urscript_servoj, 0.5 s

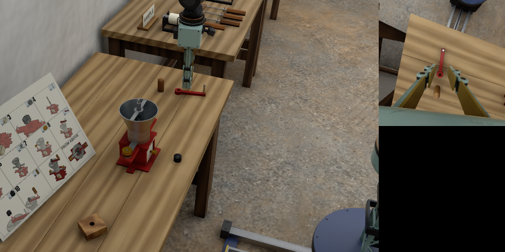R joints 5 56 95 1 30 -17, 859 -70 72, -1 1 -100, -18 98 1, 43. Torso joints 222. Camera 446 1470 1078, 20 -77 -61, -95 -29 6
servoj([0.0880, 0.9750, 1.6508, 0.0203, 0.5220, -0.2895])
rq_move(193)
set_torso([0.222])

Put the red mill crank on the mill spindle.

servoj([0.0899, 0.9802, 1.6552, 0.0095, 0.5075, -0.2970])
